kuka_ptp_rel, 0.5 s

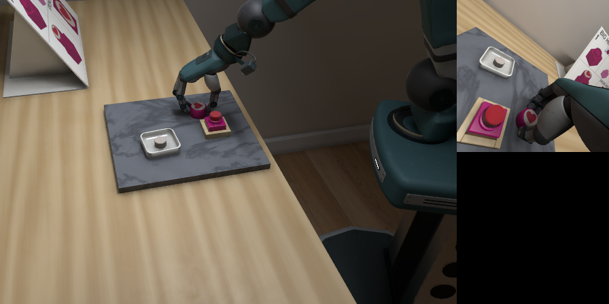R joints -3 10 122 11 0, 554 40 36, -1 0 -100, 100 5 -1, 33, tips 15 21 125, 21 70 125, 4 69 125. Torso joints 468. Camera 418 901 628, 5 -77 -64, -99 -11 5

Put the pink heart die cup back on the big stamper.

PTP_REL {A1 -0.77, A2 -4.70, A3 -2.15, A4 7.29, A5 0.24}
GRIP(15.6)
SET_thumb({thumb_x 0.5, thumb_y 7.6, thumb_z -1.4})
SET_index({index_x -0.2, index_y -5.9, index_z -2.1})
SET_middle({middle_x -0.3, middle_y -6.1, middle_z -2.2})
